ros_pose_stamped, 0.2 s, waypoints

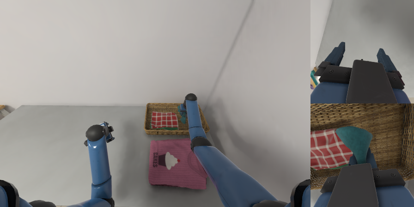R 728 -248 930, 26 0 -96, -1 -100 0, 24. L 503 308 995, 55 15 -82, -70 -45 -55, 94. Base. Head 0 42. Camera 114 0 1600, 74 0 -67, 0 -100 0
right_pose: {position: {x: 0.7279, y: -0.2484, z: 0.9298}, orientation: {x: -0.991, y: 0.008, z: -0.133, w: 0.001}}
right_gripper: {position: 0.0235}
left_pose: {position: {x: 0.5033, y: 0.3081, z: 0.9951}, orientation: {x: -0.826, y: 0.478, z: -0.210, w: 0.214}}
left_gripper: {position: 0.0940}
base: {forward: 0.0000, left: 0.0000, turn_left: 0.000}
head: {pan: -0.001, tilt: 0.733}

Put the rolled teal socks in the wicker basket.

right_pose: {position: {x: 0.7279, y: -0.2584, z: 0.9048}, orientation: {x: -0.990, y: 0.008, z: -0.138, w: 0.001}}
right_gripper: {position: 0.0217}
left_pose: {position: {x: 0.5033, y: 0.3082, z: 0.9954}, orientation: {x: -0.824, y: 0.481, z: -0.210, w: 0.214}}
base: {forward: 0.0000, left: 0.0001, turn_left: 0.000}
